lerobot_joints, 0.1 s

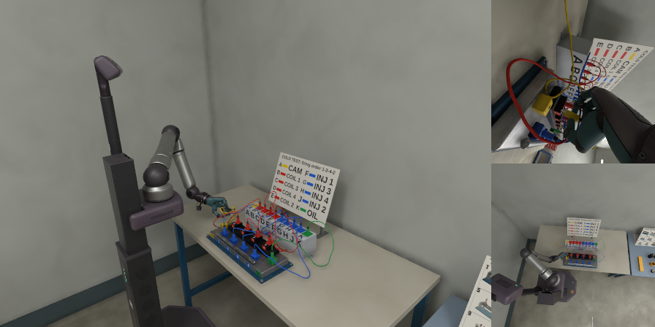R joints -51 68 -24 127 94 -48 -64, 366 -95 117, -17 -90 -40, 98 -18 0, 3, tips 20 34 107, 20 57 107, 6 45 63, -10 43 56, -22 42 51. Torso joints 806. Base. Camera -396 -1322 903, 56 76 -32, 79 -61 -4
{"j1.pos": -51.2, "j2.pos": 68.4, "j3.pos": -23.6, "j4.pos": 127.1, "j5.pos": 94.2, "j6.pos": -47.6, "j7.pos": -63.6, "grip.pos": 3, "thumb_x.pos": 20.2, "thumb_y.pos": 33.7, "thumb_z.pos": 106.6, "index_x.pos": 19.8, "index_y.pos": 57.3, "index_z.pos": 107.0, "middle_x.pos": 6.1, "middle_y.pos": 45.4, "middle_z.pos": 62.9, "ring_x.pos": -10.4, "ring_y.pos": 43.4, "ring_z.pos": 55.7, "little_x.pos": -22.1, "little_y.pos": 42.1, "little_z.pos": 51.1, "t1.pos": 806.3, "forward.pos": 0.0, "left.pos": 0.0, "turn_left.pos": 0.0}

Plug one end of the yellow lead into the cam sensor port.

{"j1.pos": -51.2, "j2.pos": 68.7, "j3.pos": -23.4, "j4.pos": 127.0, "j5.pos": 94.1, "j6.pos": -47.6, "j7.pos": -63.3, "grip.pos": 0, "thumb_x.pos": 21.0, "thumb_y.pos": 41.3, "thumb_z.pos": 103.7, "index_x.pos": 20.6, "index_y.pos": 49.2, "index_z.pos": 102.9, "middle_x.pos": 6.1, "middle_y.pos": 44.6, "middle_z.pos": 62.9, "ring_x.pos": -10.6, "ring_y.pos": 43.7, "ring_z.pos": 55.3, "little_x.pos": -21.7, "little_y.pos": 42.1, "little_z.pos": 51.2, "t1.pos": 806.3, "forward.pos": 0.0, "left.pos": 0.0, "turn_left.pos": 0.0}
